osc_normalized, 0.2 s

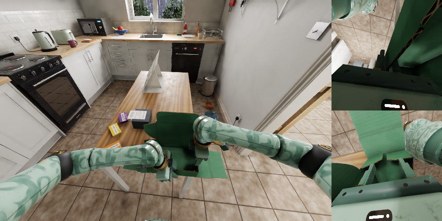R 408 -113 81, 0 -1 -100, -100 0 0, 65. L 338 -19 26, 0 -50 -87, 100 1 -1, 14. Base. Camera 156 8 596, 73 7 -68, 10 -100 0

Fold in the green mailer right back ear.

[0.000, 0.000, 0.000, 0.000, 0.000, 0.000, -0.23, 0.000, 0.000, 0.000, 0.000, 0.000, 0.000, 0.61, 0.000, 0.000, 0.000]
